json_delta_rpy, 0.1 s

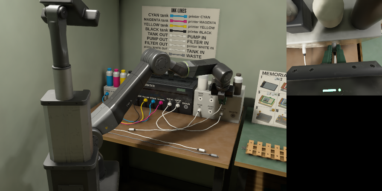R 469 -675 124, 46 -20 -87, -41 -91 0, 11. Camera -968 -224 737, 93 -1 -37, -1 -100 0

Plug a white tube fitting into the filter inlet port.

{"arm": {"position": {"x": -0.8, "y": -0.3, "z": 0.1}, "rotation": {"roll": 0.1, "pitch": -0.1, "yaw": 0.1}, "grip": 0.24}}
